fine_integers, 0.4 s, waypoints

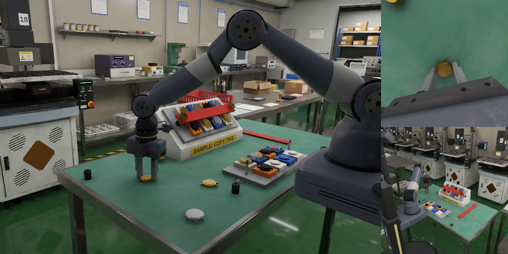R 537 355 14, -1 0 -100, -94 -35 0, 40. Base. Camera -129 871 404, 66 -70 -27, -72 -69 3
53654,35542,1359,25810,-17885,-81,3974,0,0,0

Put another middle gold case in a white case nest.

52181,32743,6359,26938,-16088,-16,2872,42,-45,7
